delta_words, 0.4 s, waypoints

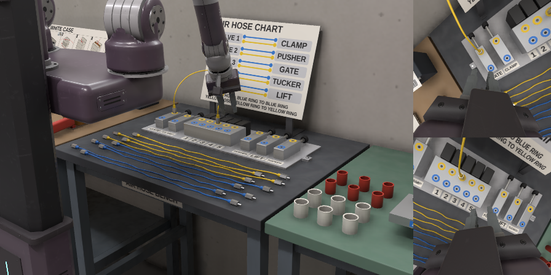R 56 484 1574, 17 92 36, 98 -17 -3, 24. L -184 489 1791, 31 91 29, 14 26 -96, 24. Base. Camera 621, -1 34 94, 100 2 0

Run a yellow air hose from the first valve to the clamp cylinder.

R right 45 up 2 near 73 tipnear 21 ccw 13 tipright 5 L left 20 up 4 near 28 tipaway 3 cw 13 tipleft 22 B500500500
